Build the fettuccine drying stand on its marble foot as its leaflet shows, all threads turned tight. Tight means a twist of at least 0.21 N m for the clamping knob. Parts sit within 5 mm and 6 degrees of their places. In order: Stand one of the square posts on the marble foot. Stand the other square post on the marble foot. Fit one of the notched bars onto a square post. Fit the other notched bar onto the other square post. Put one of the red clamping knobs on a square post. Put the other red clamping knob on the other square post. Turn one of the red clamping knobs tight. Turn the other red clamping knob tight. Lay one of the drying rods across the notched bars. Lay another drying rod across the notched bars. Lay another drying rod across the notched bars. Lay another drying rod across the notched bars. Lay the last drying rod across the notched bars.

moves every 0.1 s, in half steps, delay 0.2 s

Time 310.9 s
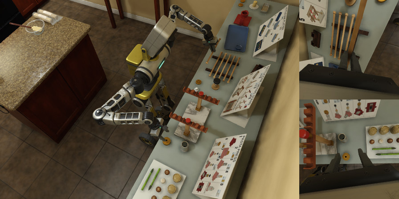C558 R493832387543589485467500406054e398791404 L594846575536591481420541544010e518786629

L464440419
L460456412498498501500
L457468407
L455478403
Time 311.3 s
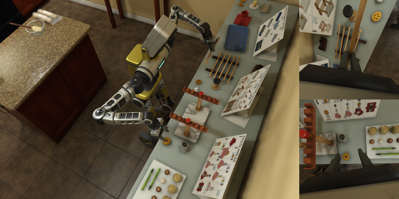C558 R493832387543589485467500406054e398790404 L586832557536591481420541543010e524788627

L455484401
L455488401500500500500
L455488401
L457486400
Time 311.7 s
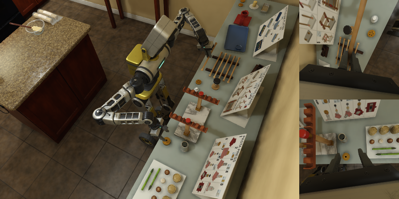C558 R493832387543589485467500406054e398790404 L576828536536591481420541543010e544790618

L454488399e608504389
L451490401e595496376
Re501498502 L452488403e580490366
Re500508500 L452488403e562484361
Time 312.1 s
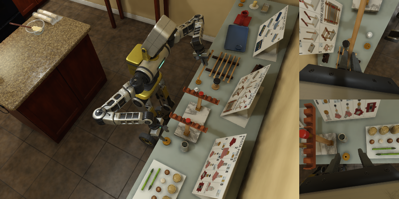C558 R493832387543589485467500406054e398790404 L566826514536591481420541543010e566791595

L452488400e544468362
L452486400e524446368
L454486402e507440374
L452488403e495444381
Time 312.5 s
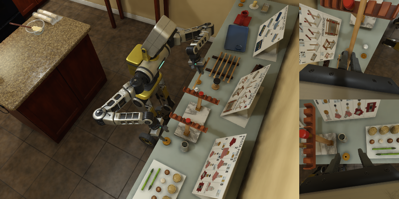C558 R493832387543589485467500406054e398791404 L558823496536591481419541543010e576784565

L454488402e482450384
L454488402497500499500e475464386
L454492402e468478391
L454496402498500501500e461488395
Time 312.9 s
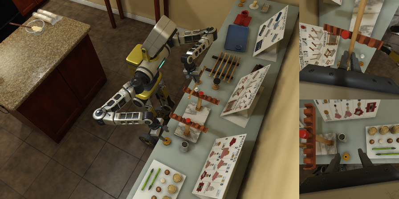C558 R493832387543589485467500406054e398791404 L548821475536591481419541543010e574774540

L454506402e457500400
L455518403
L460534416
L470550436
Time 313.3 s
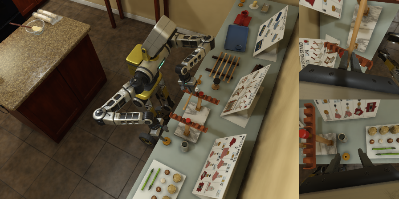C558 R493832387543589485467500406054e398791404 L538822454536591482419540542010e565773518

L481554458
L491548477
L498532492
L500516500500500500500
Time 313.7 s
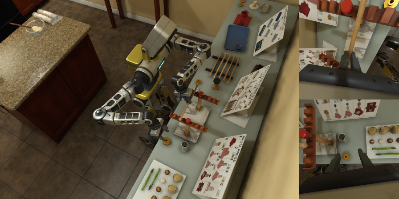C558 R493832387543589485467500406054e398791404 L533833443536591481419541542010e559778509

hold
hold
hold
L500514500
L500526500500498500500
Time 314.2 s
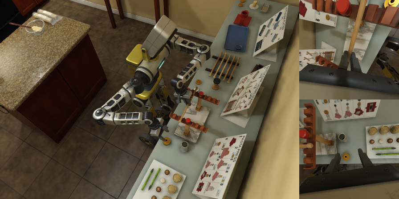C558 R493832387543589485467500406054e398791404 L533834443536591481419541542010e559779509

L500528500
L500520500
L500512500
hold
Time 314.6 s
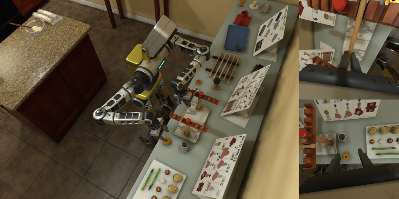C558 R493832387543589485467500406054e398791404 L533839443536591482419541542010e559782508

hold
hold
L500500500500500500513
hold
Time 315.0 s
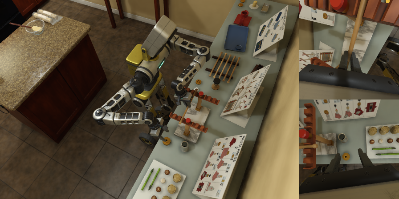C558 R493832387543589485467500406054e398791404 L533840443536591481419541542013e559782508

hold
hold
L497486502
L491464505
L494438509498494501500
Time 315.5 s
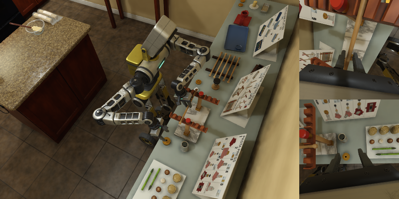C558 R493832387543589485467500406054e398791404 L533840443536591482419541542023e559782508

L501418513499482503500
L515416533499468506500
L533430557495458508500e518444548
L546458578494452509500e527438570
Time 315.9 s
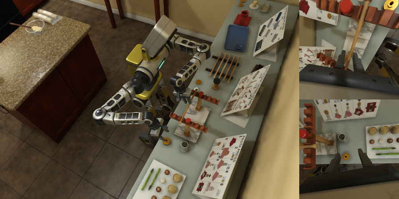C558 R493832387543589485467500406054e398791404 L533823447536592485413539531023e560774510

L551488591494448509500e532454582
L552512595494444509500
L553526594493442507500
L552532592491440505500
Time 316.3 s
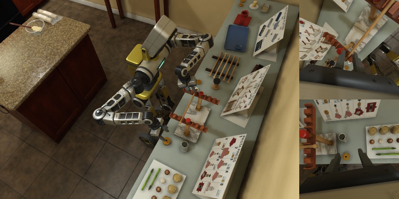C558 R493832387543589485467500406054e398791404 L542819463535593492406535499023e567765527

L552538592490438506500
L550538589489438505500
L549538587488436503500
L548536586488436500500
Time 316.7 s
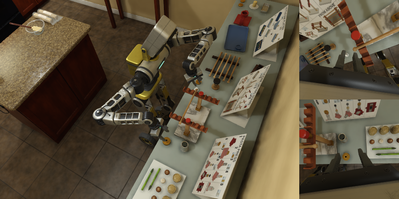C558 R493832387543589485467500406054e398791404 L554827485532595501418528451023e574770546

L548536586488438500500
L548536586489438497500e498524593
L550536584489436497500e490522591
L549534583490436495500
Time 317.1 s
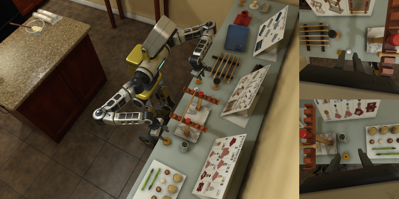C558 R493832387543589485467500406054e398791404 L563834501530595506445522420023e575776567

L548536586489438493500
L549536587490438492500
L549536587492436491500
L550536589494436490500
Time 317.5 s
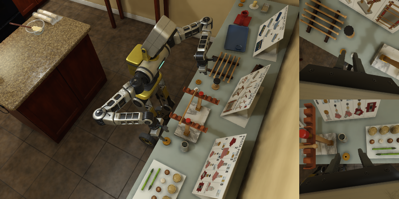C558 R493832387543589485467500406054e398791404 L574841520529595512489515402023e571783586

L551536591494438487500
L551538591495440489500
L551538591495442489500
L551536591497444488500
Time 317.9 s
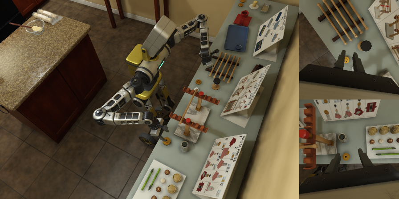C558 R493831387543589485467500406054e398791404 L586850541529593522541509409023e563789600

L549536592500446488500
L548536590501450490500
L548536586501454490500
L543532577502462492500
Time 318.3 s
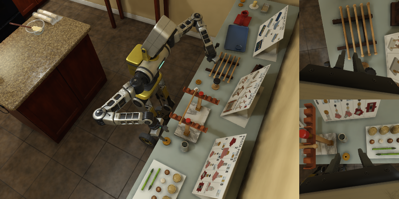C558 R493832387543589485467500406054e398791404 L597858561525591532574503433023e556792608

L534524563503470493500
L523516542502482496500
L511506517501492497500
L502500503
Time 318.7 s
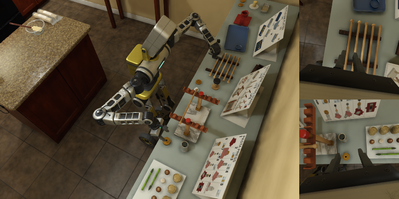C558 R493832387543589485467500406054e398791404 L604864574521590538587500451023e554793610

hold
hold
L500528500
L500556500e515506486
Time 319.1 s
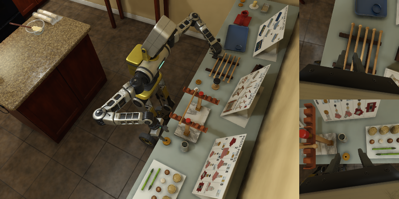C558 R493832387543589485467500406054e398791404 L604864575522590539588500452023e553794611

L501580502e521506480
L502590503
L500584504
L501566506
